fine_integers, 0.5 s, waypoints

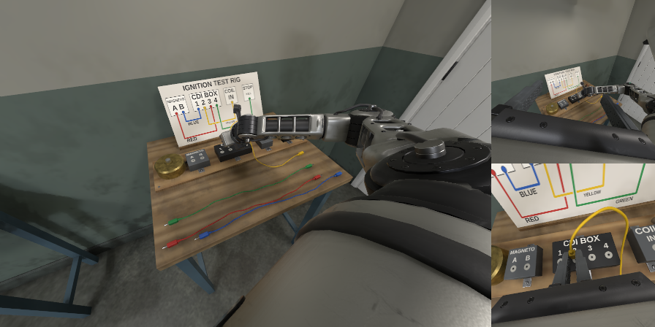R 548 -349 96, 69 -15 -71, -21 -98 0, 11. L 279 92 546, 60 -78 -18, -80 -58 -17, 110. Base. Head -40 45. Camera 102 -52 502, 54 -46 -71, -65 -76 0
54833,-34915,9586,28179,-2906,11592,1078,27866,9194,54575,18043,-10878,16394,11000,0,0,0,-7016,7862

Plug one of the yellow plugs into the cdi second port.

54716,-34999,8437,28180,-2910,11595,0,27867,9197,54574,18044,-10878,16394,11000,0,0,3,-7005,7862
